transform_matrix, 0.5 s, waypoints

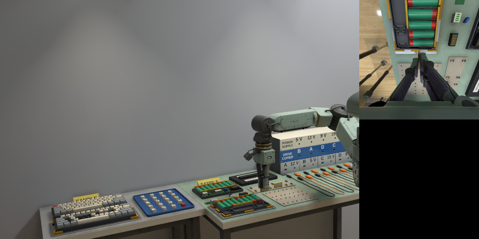R 601 138 877, 0 -1 -100, 97 -25 0, 3. Camera -548 1328 1453, 81 -56 -18, -58 -82 -6
matrix: 0.253 0.967 -0.001 0.601 0.967 -0.253 -0.007 0.138 -0.007 0.001 -1.000 0.877; gripper: 0.003

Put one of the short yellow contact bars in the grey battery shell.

matrix: 0.253 0.967 -0.001 0.586 0.967 -0.253 0.000 0.191 0.000 -0.001 -1.000 0.866; gripper: 0.000
